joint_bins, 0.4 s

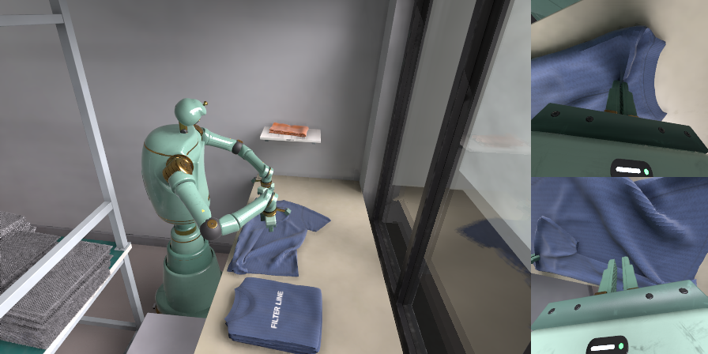R joints 48 52 -45 103 106 -104 -109, 472 -263 935, 8 26 -96, 2 -96 -26, 11. L joints 67 29 -86 86 93 -93 43, 478 145 824, 0 0 -100, 68 73 0, 2. Torso joints 362. Base. Camera 355 -1504 1877, 6 88 -47, 100 -7 1

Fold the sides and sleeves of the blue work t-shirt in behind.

128 128 128 128 128 128 128 26 133 135 128 143 134 121 138 5 128 128 128 128
